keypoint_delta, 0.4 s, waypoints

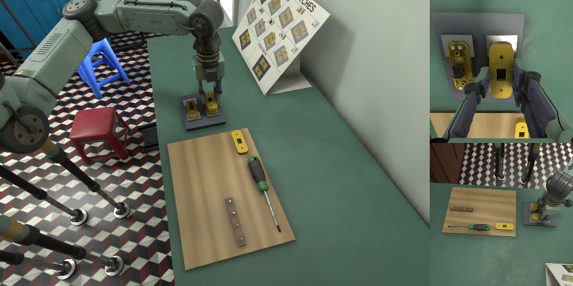R -25 494 544, 0 100 1, 97 0 24, 31. Camera 552, -2 81 59, 100 2 0

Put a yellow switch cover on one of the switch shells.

R500507500506501501494501499
